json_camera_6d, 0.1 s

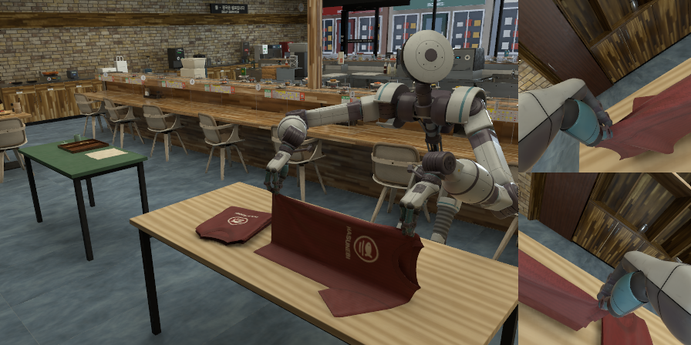R 74 77 1888, -5 97 22, -71 12 -70, 0, tips 20 50 153, 30 62 155, 5 60 153. L 503 194 1466, -5 97 22, 71 -12 69, 0, tips 23 -44 154, 31 -64 155, 7 -63 154. Base. Camera 909, -4 -95 -30
{"right": {"position": [0.074, 0.077, 1.888], "rotation": [0.704, 0.190, -0.684, -0.708, 0.120, -0.696], "gripper": 0.000, "thumb": [0.020, 0.050, 0.153], "index": [0.030, 0.062, 0.155], "middle": [0.005, 0.060, 0.153]}, "left": {"position": [0.503, 0.194, 1.466], "rotation": [-0.698, -0.190, 0.691, 0.715, -0.119, 0.689], "gripper": 0.000, "thumb": [0.023, -0.044, 0.154], "index": [0.031, -0.064, 0.155], "middle": [0.007, -0.063, 0.154]}, "base": [0.000, 0.000, 0.000]}

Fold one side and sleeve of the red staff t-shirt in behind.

{"right": {"position": [0.066, 0.068, 1.878], "rotation": [0.704, 0.191, -0.684, -0.708, 0.113, -0.698], "gripper": 0.000, "thumb": [0.026, 0.085, 0.136], "index": [0.029, 0.037, 0.142], "middle": [0.007, 0.051, 0.148]}, "left": {"position": [0.496, 0.186, 1.456], "rotation": [-0.697, -0.195, 0.690, 0.714, -0.105, 0.692], "gripper": 0.000, "thumb": [0.026, -0.085, 0.135], "index": [0.027, -0.035, 0.142], "middle": [0.007, -0.051, 0.147]}, "base": [0.000, 0.000, 0.000]}
